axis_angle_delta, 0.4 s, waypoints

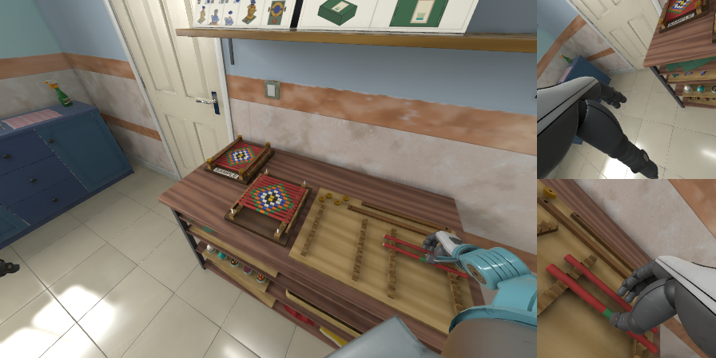R 210 -612 867, 9 -10 -99, 64 -76 14, 27, tips 15 26 124, 24 68 125, 6 68 126. L 367 336 1105, 0 0 -100, -100 0 0, 96, tips 15 12 123, 21 -106 124, 4 -106 125. Base. Head -22 41. Camera 127 -31 1432, 70 -28 -65, -37 -93 0

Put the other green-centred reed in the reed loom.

right position: 0.0 0.0 -0.7; rotation: -0.31 0.95 -0.11 0.3; gripper: 2.5; thumb: 0.0 0.2 0.0; index: 0.0 -0.2 0.0; middle: 0.0 -0.3 0.0
left position: 0.0 0.0 0.0; rotation: 0.40 0.88 -0.27 0.1
base: 0.0 0.0 0.0
head: 0.1 0.0
